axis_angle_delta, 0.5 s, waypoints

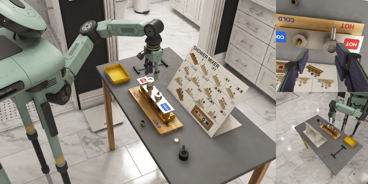R 640 -220 217, 0 0 -100, 23 97 0, 51. Base. Camera -196 -948 1022, 55 54 -64, 70 -71 0

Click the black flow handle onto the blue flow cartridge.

position: -7.7 -17.7 -5.0; rotation: 0.00 0.01 1.00 26.6; gripper: 5.7
base: 0.0 0.0 0.0
